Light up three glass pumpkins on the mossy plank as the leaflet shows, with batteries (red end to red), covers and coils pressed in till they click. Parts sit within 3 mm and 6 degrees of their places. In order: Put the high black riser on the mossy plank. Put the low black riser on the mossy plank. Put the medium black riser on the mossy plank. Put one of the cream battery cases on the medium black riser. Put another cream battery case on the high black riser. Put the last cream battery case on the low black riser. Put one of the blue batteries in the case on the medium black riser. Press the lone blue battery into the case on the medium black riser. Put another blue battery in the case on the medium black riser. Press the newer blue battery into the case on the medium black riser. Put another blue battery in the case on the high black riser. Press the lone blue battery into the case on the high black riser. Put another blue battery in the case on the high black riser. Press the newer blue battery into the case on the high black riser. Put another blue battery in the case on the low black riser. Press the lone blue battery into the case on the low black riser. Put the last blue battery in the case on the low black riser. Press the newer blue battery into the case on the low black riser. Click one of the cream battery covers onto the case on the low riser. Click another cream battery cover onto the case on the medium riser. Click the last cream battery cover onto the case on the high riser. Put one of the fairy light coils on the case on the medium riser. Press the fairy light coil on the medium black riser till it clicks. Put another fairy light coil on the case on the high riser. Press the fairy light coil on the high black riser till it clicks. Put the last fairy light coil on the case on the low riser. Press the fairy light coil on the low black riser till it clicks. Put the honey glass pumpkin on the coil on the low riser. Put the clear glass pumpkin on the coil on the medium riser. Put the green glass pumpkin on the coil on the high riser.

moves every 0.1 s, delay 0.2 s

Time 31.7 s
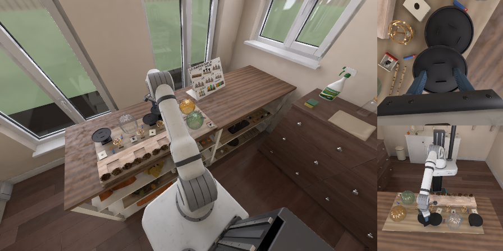C549 R444668441500600500413500549061e477566365 E460549

R500489500
R500476500
R500459500
R500450498
R499449492500497500500
R496453483500494500500
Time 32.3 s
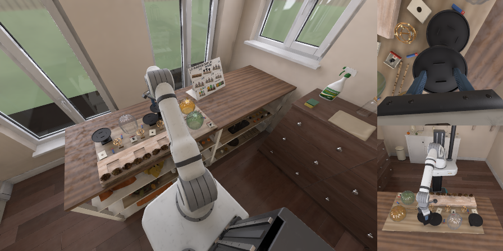C549 R444660441500600500413500549061e478562363 E460549

R493463469500490500500
R490471458500485500500
R488474447500481500500
R486474441500479500500
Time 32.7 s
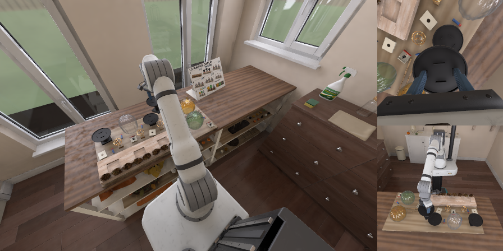C549 R442641434500600500409500542061e479550355 E460549

R485478436500478500500
R485486435499477500500
R485499434499477500500
R485510435499478500500
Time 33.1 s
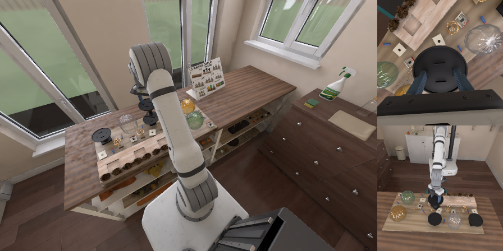C549 R437631410500600501401500513061e480533337 E460549

R485517436500478500500
R485520437500478500500
R486521440499479500500
R487520445499480500500
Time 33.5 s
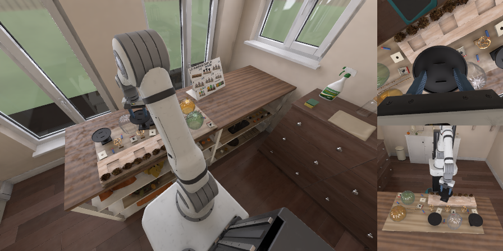C549 R431635383500600501402500480061e480524322 E460549

R489520455500484500500
R492522465500488500500
R495528479499492500500
R498532490
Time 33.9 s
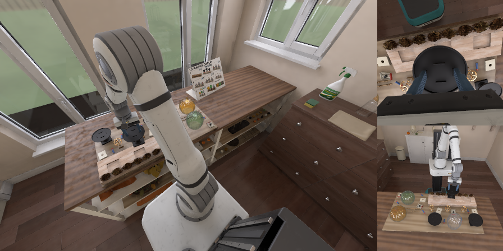C549 R425644360500600501411500454061e477522314 E460549

R499527497
R500517499
R500508500
hold
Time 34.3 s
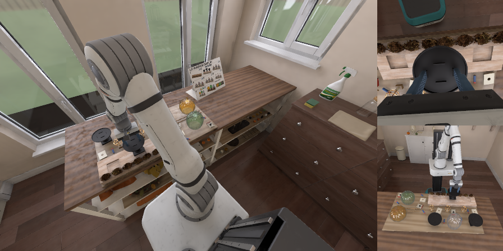C549 R424656354500600500415500447061e471526316 E460549

hold
hold
R502499500
R503500500501499499500
R503501500
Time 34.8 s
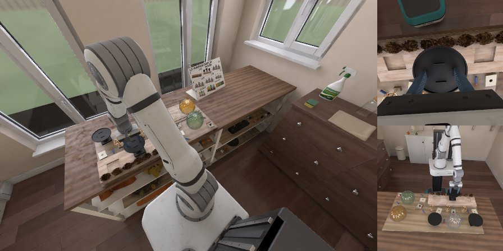C549 R424658354500600500415500448061e470527318 E460549

R501501499500500500500
R501501500
R501502500
R500503500
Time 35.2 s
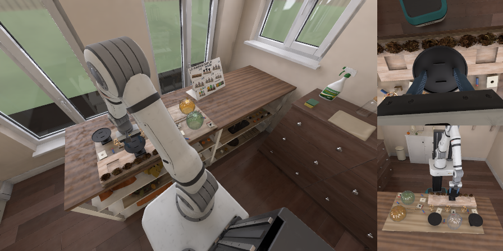C549 R425659354500600500415500447061e469527318 E460549

R500504500
R500504500
R500504500
R500502500
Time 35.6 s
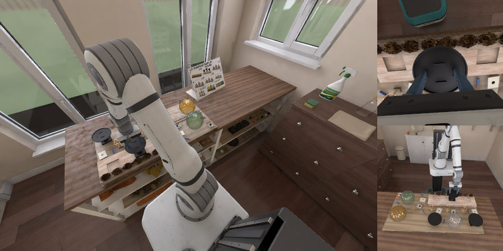C549 R425661354500600500415500447061e469528319 E460549

hold
hold
R500500500500500500510
R500500500500500500508
hold
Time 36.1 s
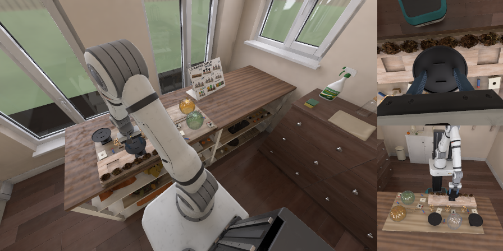C549 R425662355500600500415500447061e468529319 E460549

hold
hold
hold
R500490501500501500500
R501482503500503500500
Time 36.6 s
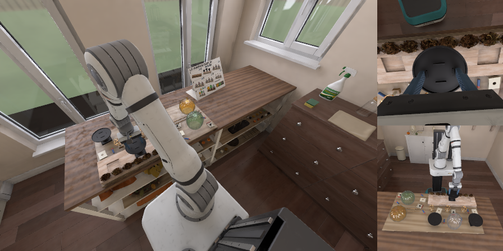C549 R425662355500600500415500447069e468529319 E460549

R501483513500508500500
R502491525500515500500
R502498542500525500500
R503502553500532500500
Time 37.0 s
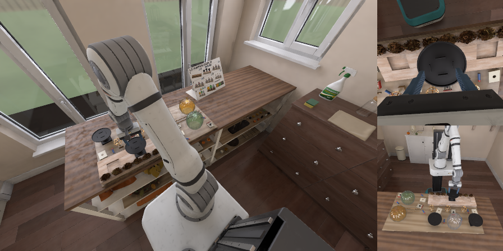C549 R425657359500600500411500454069e470527319 E460549

R503505561500537500500
R503508565500540500500
R503509566500541500500
R503510566501540500500
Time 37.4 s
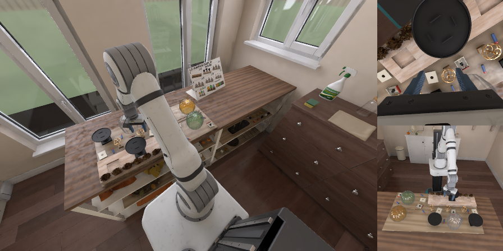C549 R426658381500600500400500501069e470532329 E460549

R503510565501540500500
R503509563501539500500
R503508556501534500500
R502508546501528500500
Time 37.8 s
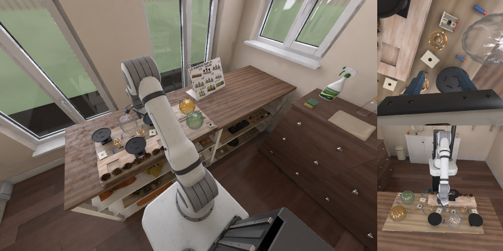C549 R427662408500600499418501557069e469545345 E460549

R501512532501520500500
R501517521501513501500
R500518510
R500515503500502500500
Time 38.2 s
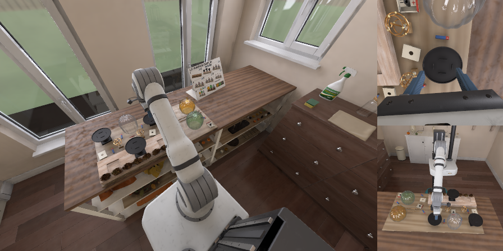C549 R428667426500600500444501583069e468559356 E460549

R500508500
R500503500
hold
hold
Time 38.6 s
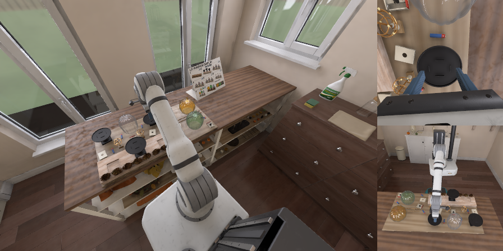C549 R428672428500600500447500585069e468564359 E460549

R502509500500504500500
R504517500500508500500
R503521500500506500500
R501517500
R500510499
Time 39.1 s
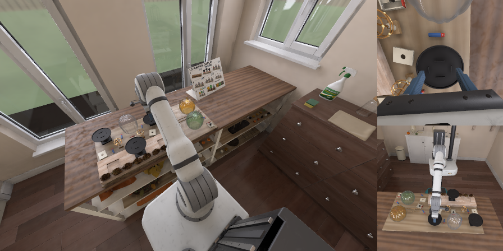C549 R429676428500600500451501587069e468566361 E460549

hold
hold
R500500500500500500480
hold
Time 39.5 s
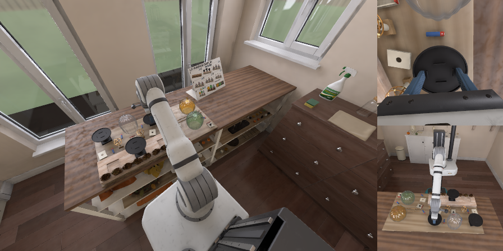C549 R429681428500600500453500588069e467568362 E460549

hold
R500499500
hold
hold
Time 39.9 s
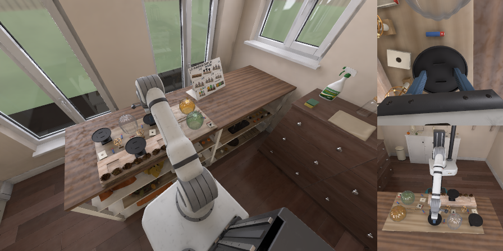C549 R429681428500600500453500588061e467568362 E460549

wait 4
R500498500
hold
hold
R500486499
R500473499
R500460498501501500500
R499454495500502500500
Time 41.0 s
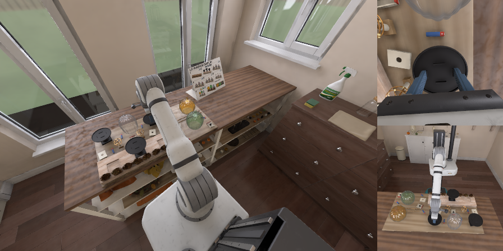C549 R429679427500600500453501588061e467567361 E460549

R494455485500506500500
R489463473500512500500
R483473459500518500500
R478479448500523500500
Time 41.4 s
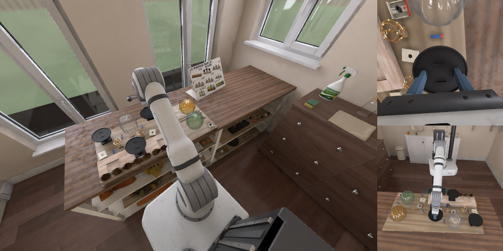C549 R428662425500600500457500590061e469557355 E460549

R476482440499527500500
R474481437499528501500
R474481436499529501500
R473481435500529500500
